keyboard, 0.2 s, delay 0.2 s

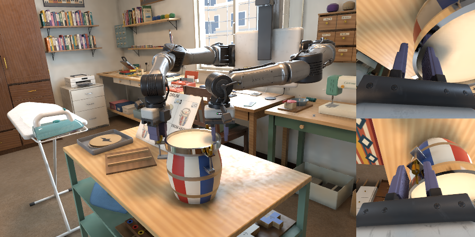R -89 313 859, 0 100 0, 59 0 80, 28. L 119 321 833, 0 100 1, -99 0 12, 28. Base. Camera 536, -2 29 96, 100 7 0

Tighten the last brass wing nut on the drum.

R> a1 r30 w18 z11 L> d16 r31 w10 z12
